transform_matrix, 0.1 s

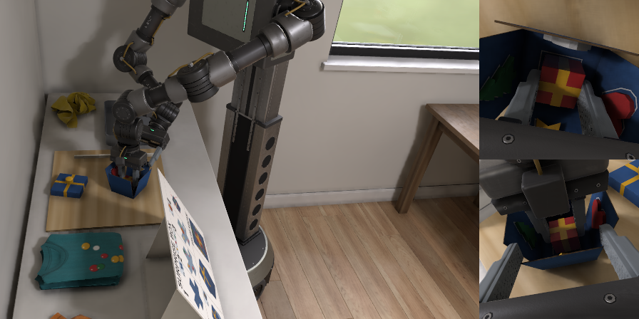R 438 -54 95, 84 30 -45, 34 -94 0, 83. L 498 -34 42, 0 0 -100, 34 -94 0, 39. Base. Camera 1304 975 1040, -68 -48 -56, -65 75 14
right matrix: 0.426 0.337 0.840 0.438 0.149 -0.942 0.302 -0.054 0.892 -0.004 -0.452 0.095; gripper: 0.083
left matrix: 0.939 0.343 0.002 0.498 0.343 -0.939 0.002 -0.034 0.003 -0.002 -1.000 0.042; gripper: 0.039
base: 0.000 0.000 0.000

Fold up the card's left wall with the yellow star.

right matrix: 0.402 0.337 0.852 0.460 0.138 -0.942 0.307 -0.046 0.905 -0.006 -0.425 0.095; gripper: 0.079
left matrix: 0.939 0.345 -0.001 0.498 0.345 -0.939 0.004 -0.034 0.000 -0.004 -1.000 0.037; gripper: 0.033
